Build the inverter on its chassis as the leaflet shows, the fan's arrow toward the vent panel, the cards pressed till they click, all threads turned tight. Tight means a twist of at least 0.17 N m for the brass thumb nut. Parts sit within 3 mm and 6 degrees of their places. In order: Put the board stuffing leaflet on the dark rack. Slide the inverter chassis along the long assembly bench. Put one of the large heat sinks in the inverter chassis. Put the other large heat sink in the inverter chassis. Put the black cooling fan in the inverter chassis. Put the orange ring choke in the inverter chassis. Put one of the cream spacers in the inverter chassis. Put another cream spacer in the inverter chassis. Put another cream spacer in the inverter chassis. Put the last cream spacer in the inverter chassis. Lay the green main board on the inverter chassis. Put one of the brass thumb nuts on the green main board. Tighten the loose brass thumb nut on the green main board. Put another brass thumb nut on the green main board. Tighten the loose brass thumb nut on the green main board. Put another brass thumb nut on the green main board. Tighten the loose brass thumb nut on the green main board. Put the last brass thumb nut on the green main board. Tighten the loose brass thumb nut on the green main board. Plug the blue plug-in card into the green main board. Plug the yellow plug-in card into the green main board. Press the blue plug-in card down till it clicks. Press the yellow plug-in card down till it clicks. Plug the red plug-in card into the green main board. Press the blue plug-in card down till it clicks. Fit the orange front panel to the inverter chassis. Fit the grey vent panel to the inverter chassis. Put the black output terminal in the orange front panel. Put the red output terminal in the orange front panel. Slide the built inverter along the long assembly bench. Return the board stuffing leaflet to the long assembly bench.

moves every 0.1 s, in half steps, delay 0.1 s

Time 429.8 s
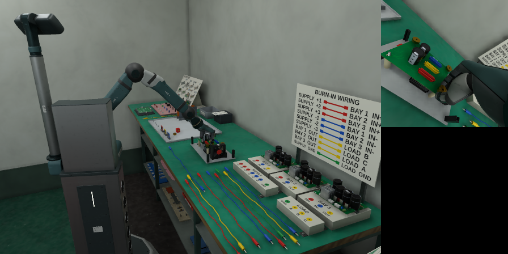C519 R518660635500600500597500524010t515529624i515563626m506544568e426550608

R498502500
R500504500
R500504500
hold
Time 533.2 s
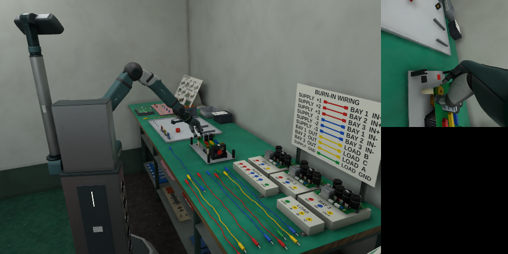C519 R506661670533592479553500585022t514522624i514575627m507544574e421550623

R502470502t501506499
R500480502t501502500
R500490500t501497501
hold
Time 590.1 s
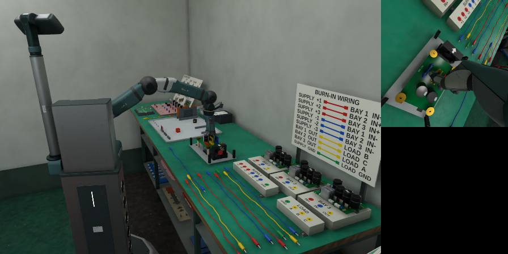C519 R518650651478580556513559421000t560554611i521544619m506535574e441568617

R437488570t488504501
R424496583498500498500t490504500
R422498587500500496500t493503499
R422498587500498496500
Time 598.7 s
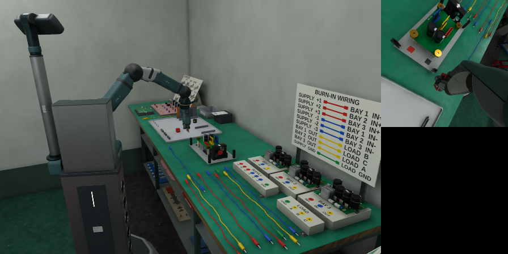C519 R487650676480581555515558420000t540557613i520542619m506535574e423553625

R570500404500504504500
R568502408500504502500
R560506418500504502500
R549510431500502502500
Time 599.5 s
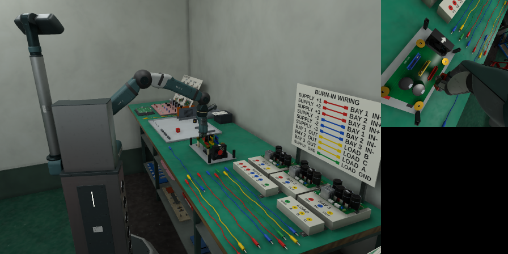C519 R508652647478580556509559419000t540557613i520542619m506535574e435560615

hold
hold
hold
R500500500
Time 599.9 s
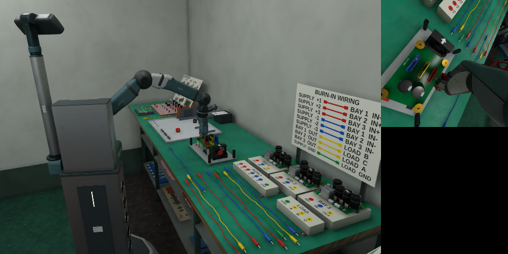C519 R509652647479580556509559420000t540557613i520542619m506535574e435560615

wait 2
R512500503500496498500
R522502503502492496500
R520506503502492496500
R514508503
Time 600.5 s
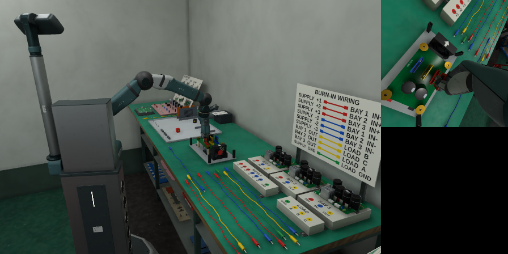C519 R512653647478580556513559421000t540557613i520542619m506535574e437562615

R508504503500498498500
R504504500
R500506500
R498510500500500500500
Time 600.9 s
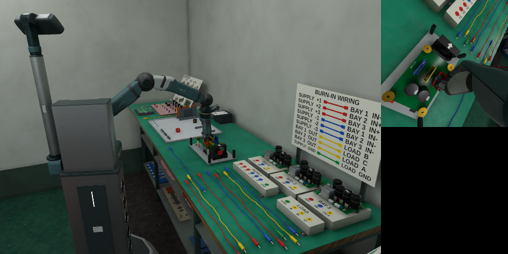C519 R513654647478580556515560421000t540557613i520542619m506535574e437563615

R500510500
R500510500
hold
R500502500
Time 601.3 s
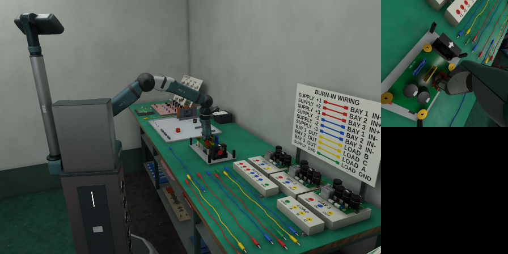C519 R513656647478580556515560421000t540557613i520542618m506535574e438564615

hold
hold
R498504498
R496508496
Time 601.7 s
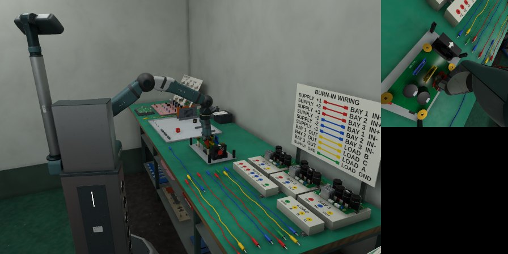C519 R513656647478580556515560421000t540557613i520542618m506535574e438564615

R496512496
R496514498
hold
hold
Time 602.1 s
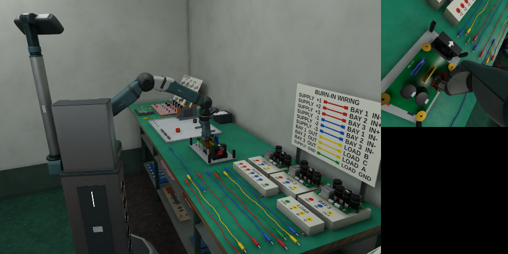C519 R512658647478580556515560421000t540556613i520541618m506535574e438563615

R500508500
hold
hold
hold
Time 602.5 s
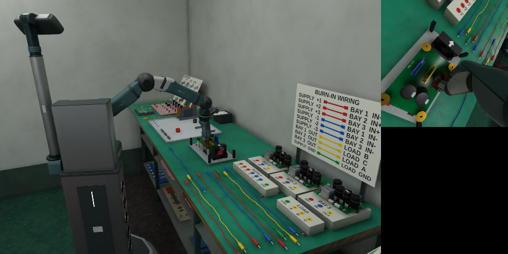C519 R512658647478580556515560421000t540556613i520541618m506535574e438564615

R498508500
R500510500
hold
hold
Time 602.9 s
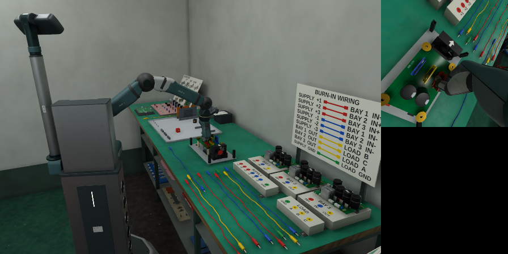C519 R512658647478580556515560421000t540556613i520541618m506535574e438564615

hold
R498502498
R498498498
hold
R500498500
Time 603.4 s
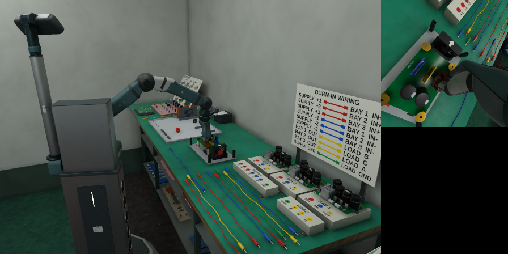C519 R512658647478580556515560421000t540556613i520542618m506535574e438564615

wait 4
R500498498
hold
hold
Rt501505498
hold
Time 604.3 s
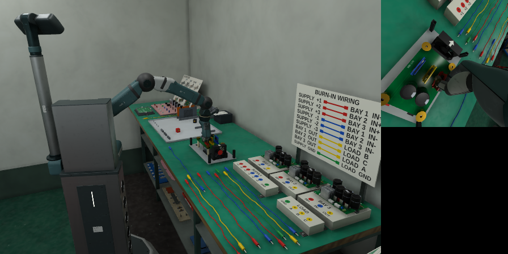C519 R512658647478580556515560421000t541557613i520542619m506535574e438564615

hold
Rt500503498
Rt501502499
hold
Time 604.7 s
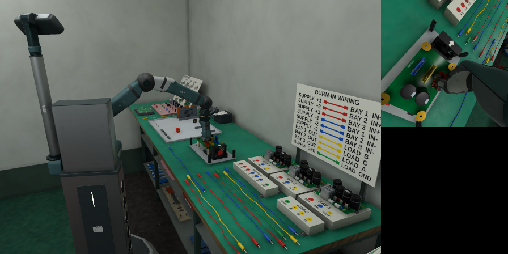C519 R512658647478580556515560421000t544558612i520543619m506535574e438564615

Rt501501499
hold
hold
R500484498t505501498
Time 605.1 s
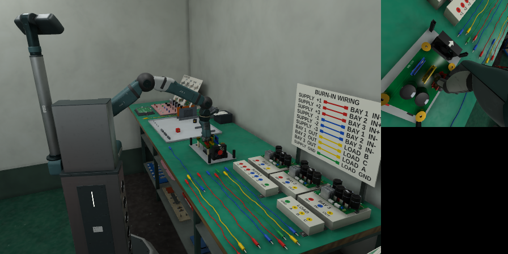C519 R512658647478580556515560421000t545559611i520543619m506535574e438564615

R498466498
R498456500t505501498
R500458500
R500470500
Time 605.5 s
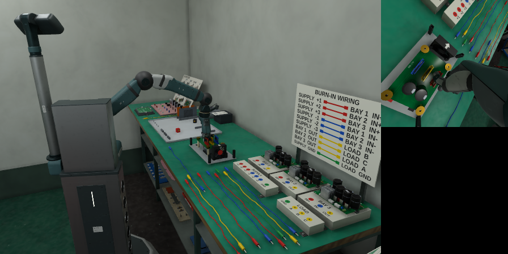C519 R512650646478580556515560421000t551560609i520543619m506535574e436561614

hold
Rt499500500
hold
R500498500
R500494502
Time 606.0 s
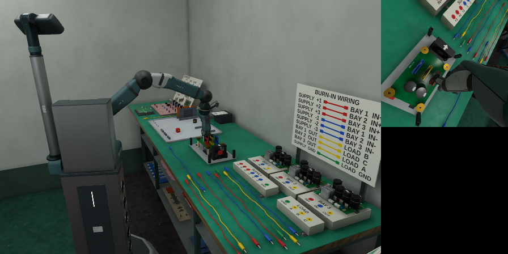C519 R512648646478580556515560421000t550560609i520543619m506535574e435560614

R500490502
hold
hold
hold
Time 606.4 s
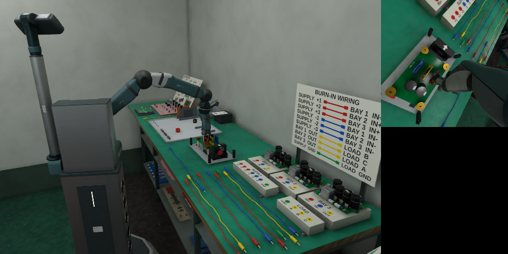C519 R512647647478580556515560421000t550560609i520543619m506535574e435560614

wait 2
Rt478477514i497518506m501508500
Rt471457516i495537507
Rt471448513i496544506m500506499
Rt483455505i497540502m500503500
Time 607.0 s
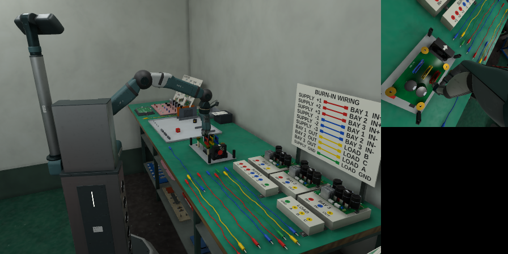C519 R512647647478580556515560421007t529533623i517567626m506542574e435560614

Rt492467499i499527498
Rt496480498m500501501
Rt497488497i500508498
hold
